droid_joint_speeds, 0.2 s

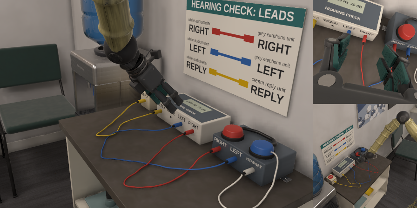R joints 136 13 13 108 66 31 122, 855 -262 167, 60 -24 -76, -38 -93 -1, 67. Torso joints 636. Camera 112 -747 516, 76 53 -38, 58 -81 1

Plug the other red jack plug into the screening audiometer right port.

done
